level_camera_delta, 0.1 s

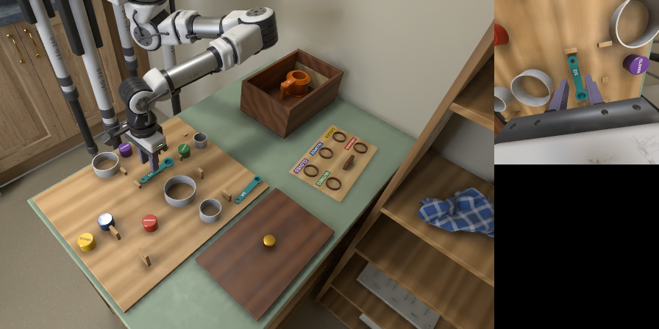R -215 705 598, -2 100 -2, -77 0 64, 31. Base. Camera 770, 5 76 65, 100 -7 0

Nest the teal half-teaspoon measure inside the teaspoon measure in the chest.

R501523500500499500500
